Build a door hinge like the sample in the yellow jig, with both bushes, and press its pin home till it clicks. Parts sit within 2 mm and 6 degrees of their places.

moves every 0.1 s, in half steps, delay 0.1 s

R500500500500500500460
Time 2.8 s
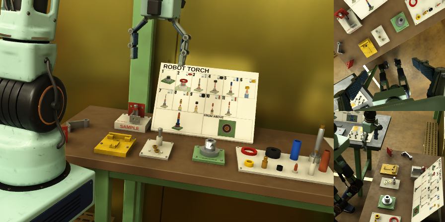C518 R495533471499600500592501460138e447454398

R490506503500504500460
R473518511500512500460
R450532519500524500462
R428546525500538500500
R416554529500552500500
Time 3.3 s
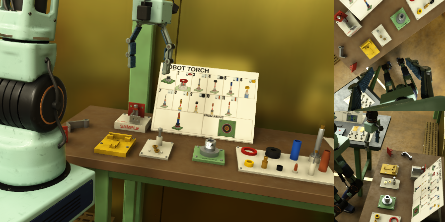C518 R487538474499600500585501448099e446454397

R411556531500560500500
R413554531502566500500
R413554531502572500500
R413554531502576502500
R411556533502578502500
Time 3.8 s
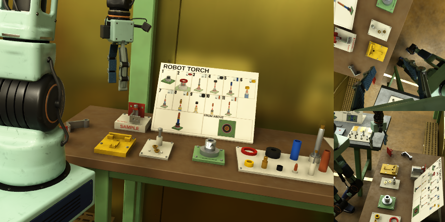C518 R463554483500600500539500408094e444454401

R413556531500580502500
R413556531500582502500
R415556531502578502500
R413556531502576500500
R415556531502572500500
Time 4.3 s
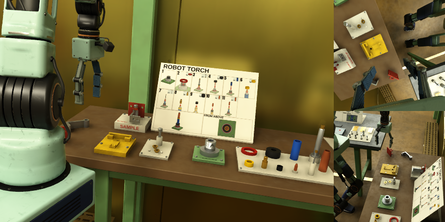C518 R439570492500600499466499406094e439457413

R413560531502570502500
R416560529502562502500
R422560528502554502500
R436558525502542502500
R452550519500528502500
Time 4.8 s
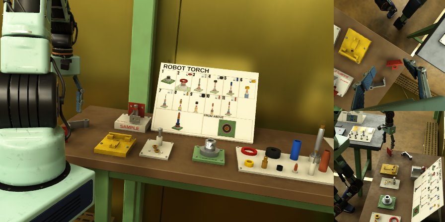C518 R417586500500600499419500441094e429464428

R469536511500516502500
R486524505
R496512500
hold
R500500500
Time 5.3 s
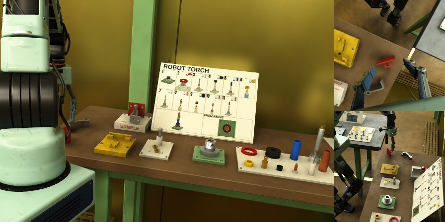C518 R411594502500600500414499450094e424469434

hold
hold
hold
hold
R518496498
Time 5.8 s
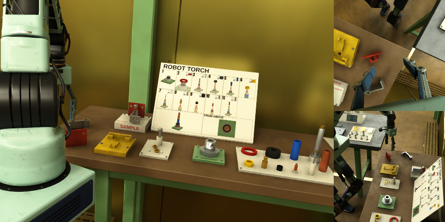C518 R411594502499600500414499449094e424469434

R536492496
R552488495502502500500
R560492494
R552502493
R538510494
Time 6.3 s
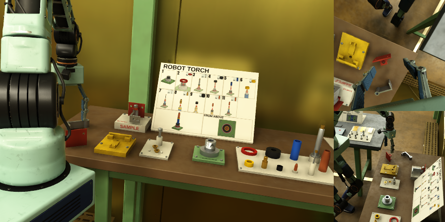C518 R423592501499600501413500450094e428467432

R520512498
R508510499
R502506500
hold
hold
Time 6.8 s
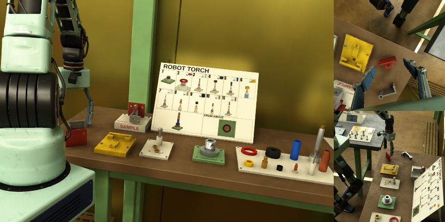C518 R427594500500600501413500450094e430467433

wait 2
R506514499
R512526501
R510534501
R506536499
R502528498
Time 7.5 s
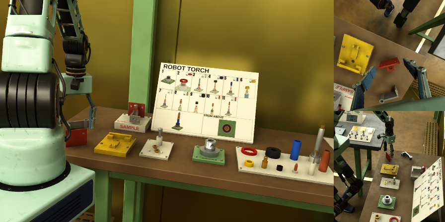C518 R429600500500600500413500450094e430469436

R500518500
hold
hold
R500500500500500500467
hold
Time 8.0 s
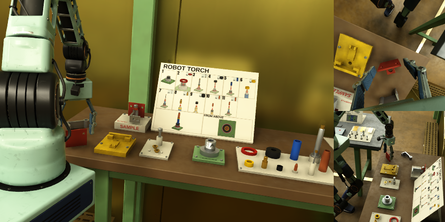C518 R429604500500600501413500450094e430470438

hold
hold
hold
hold
hold
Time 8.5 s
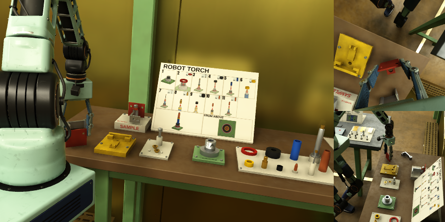C518 R429604500500600500413500450071e430471438

hold
R504484502500492500500
R508470503500478498500
R521462508502454498500
R531466513502434500500
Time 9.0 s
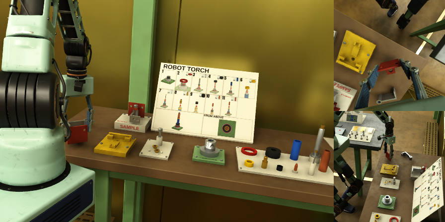C518 R430600501500600500420501440071e431469437

R538470514500422500500
R540476514500418498500
R538482514502416500500
R538486514502416500500
R538488514502416500500
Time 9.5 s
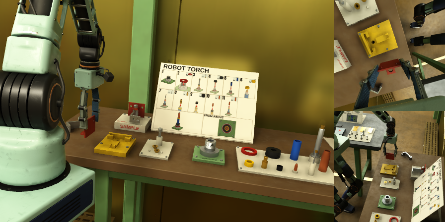C518 R441593504500600502484502401071e440467435

R536488514502416500500
R536488514502416500500
R537490512500414500500
R538492514500414500500
R542492516502414500500
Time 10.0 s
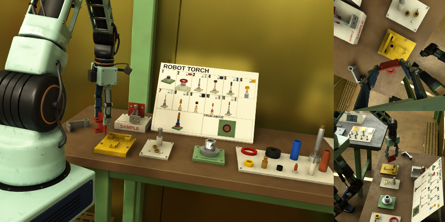C518 R451590508498600502561503421071e451468435

R544492518502418500500
R548496517500420500500
R544506516500436502500
R533512513500456502500
R521514508502478500500
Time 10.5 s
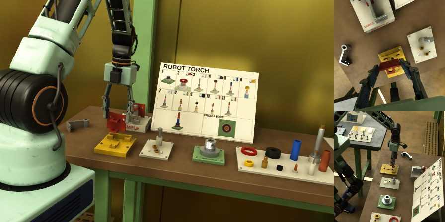C518 R464591513495600501598505481071e464473438

R508514503
hold
hold
R500498500500498500500
hold
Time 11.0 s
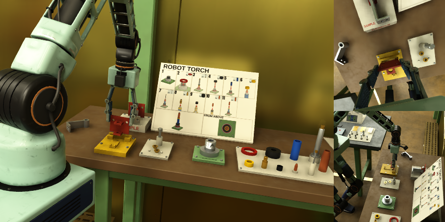C518 R465593513495600501599505484071e465474439

hold
hold
R500502500498500500500
R500506500498498500500
R500510502
R500508502
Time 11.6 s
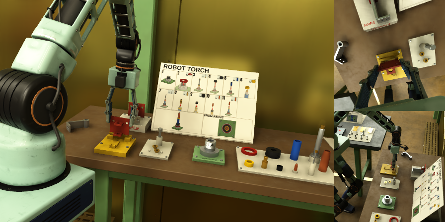C518 R465594513495600500599505486071e465475440

R500506502
R500502502
R500502502
R502504502
hold
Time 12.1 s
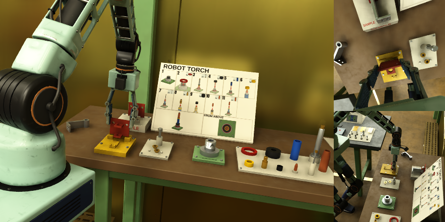C518 R465596514495600500599505486071e465476440

R502500500
R502502500500498496500
R498506500499498492500
R496508500499500492500
R498508500
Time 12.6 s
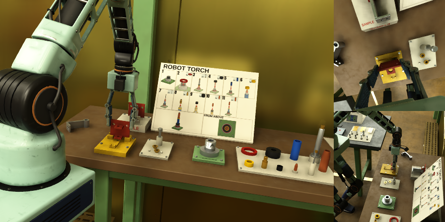C518 R465597514499600500599501487071e464476442

R498510500
R498510500
R500508500
hold
hold
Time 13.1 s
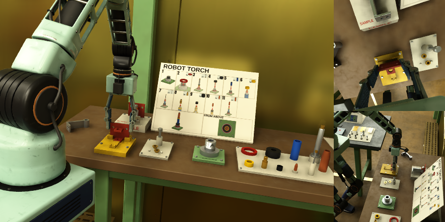C518 R465600514500600500599500486071e463477443

hold
R500500500500500500513
hold
hold
hold
hold
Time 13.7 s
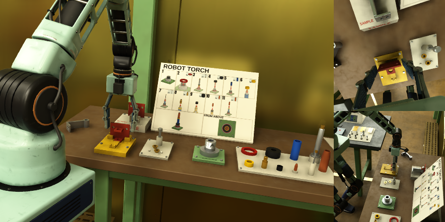C518 R465600514500600500599500486084e463477443

hold
R498482500
R500464500500500498460
R504456498500500498460
R510462497500500500460
R525472493500500500460
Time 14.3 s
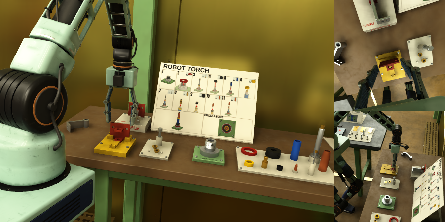C518 R465592514500600500599500486070e462474440

R541482490498500500466
R559490484
R570500481500502500500
R574508480
R571514483
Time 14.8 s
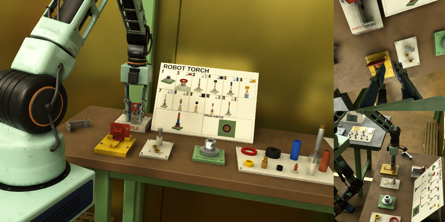C518 R480589510500600500599500486030e466473436

R561520484e536510494
R553524487e534512497
R545528487e524514502
R535534492e519514506
R524540496
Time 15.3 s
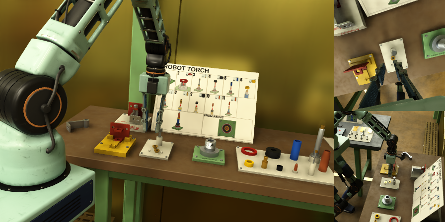C518 R494596506500600499599500486030e475476435

R516542496500502500500
R508530497
R504518498
R500508500
hold
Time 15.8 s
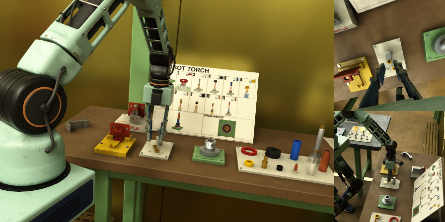C518 R498604505500600499599500485030e478480438

hold
hold
hold
R500514500
R500528500
R500528500
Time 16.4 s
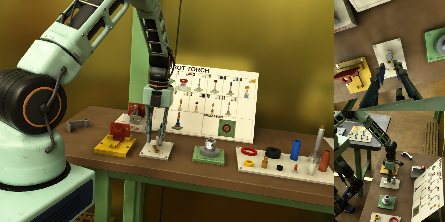C518 R498606505500600499599500485030e479480438

R500518502
R500508500
hold
hold
R500500500500500500479
hold
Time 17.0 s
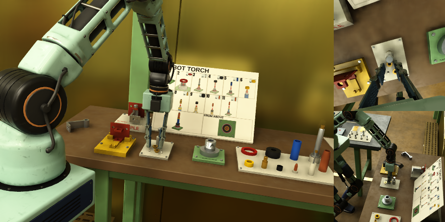C518 R498609505500600499599500485030e479482440

hold
hold
hold
hold
hold
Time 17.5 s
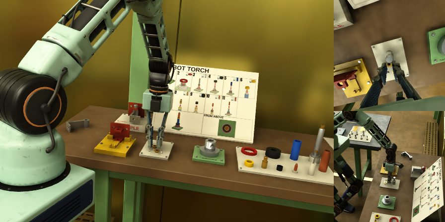C518 R498609505500600499599500485019e479482440

hold
R500480500502502500500
R500458500502504500500
R496442500502506500500
R492436505502510500500
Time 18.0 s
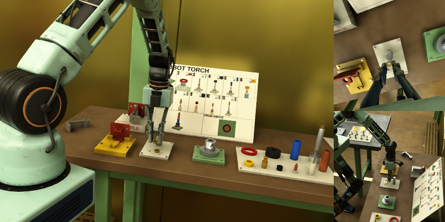C518 R497603505500600501599500483018e478480438

R485440508502512500500
R479450512502510500500
R473464515500510500500
R468474519500510500500
R454486525502514500500
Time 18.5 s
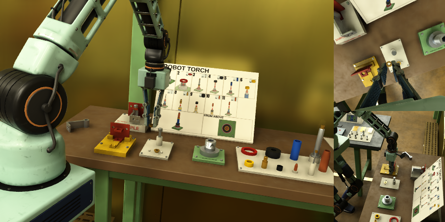C518 R492590508501600502596500473018e472473434

R439496532504516500500
R424500542506522497500
R414500549508526497500
R412500549508528497500
R414500547506528497500
